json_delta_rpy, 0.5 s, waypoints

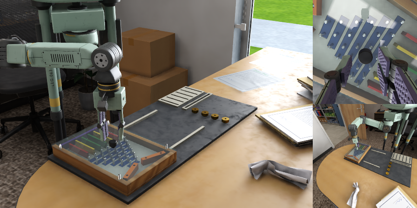R 705 67 104, 0 0 -100, -37 -93 0, 38. Base. Camera 1732 -3 668, -89 18 -42, 21 98 -1

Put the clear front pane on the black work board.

{"arm": {"position": {"x": -0.1, "y": 0.0, "z": -26.7}, "rotation": {"roll": 0.0, "pitch": -0.1, "yaw": 0.0}}, "base": {"forward": 0.2, "left": 0.0, "turn_left": 0.0}}
